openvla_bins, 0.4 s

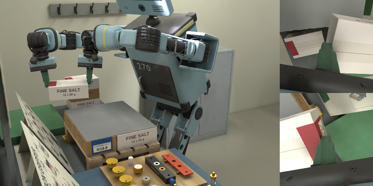R -428 -40 1452, 11 94 31, -98 15 -10, 0. L -241 -54 1487, -10 95 29, -98 -5 -18, 0. Base. Camera 1453, -1 -95 -31

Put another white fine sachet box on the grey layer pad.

128 128 128 128 128 128 0 128 128 128 128 128 128 1 130 156 166
